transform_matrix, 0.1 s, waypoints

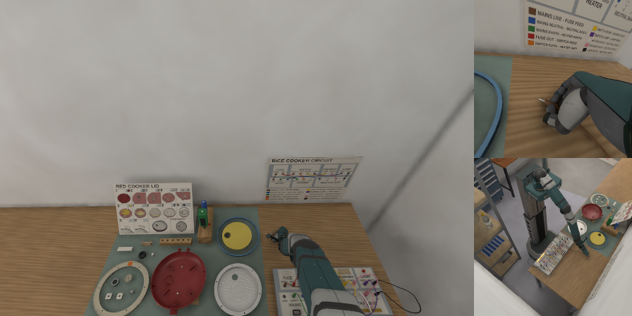R 676 37 -1, 23 39 -89, 86 -51 0, 0, tips 18 34 106, 19 56 108, 7 43 69. Base. Camera 23 182 1150, 74 8 -66, 10 -99 0
matrix: 0.453 0.862 0.228 0.676 0.770 -0.507 0.387 0.037 0.450 0.000 -0.893 -0.001; gripper: 0.000; thumb: 0.018 0.034 0.106; index: 0.019 0.056 0.108; middle: 0.007 0.043 0.069
base: 0.000 0.000 0.000

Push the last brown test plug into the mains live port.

matrix: 0.485 0.810 0.331 0.677 0.673 -0.587 0.450 0.038 0.559 0.005 -0.829 -0.003; thumb: 0.018 0.036 0.106; index: 0.019 0.054 0.107; middle: 0.006 0.043 0.069
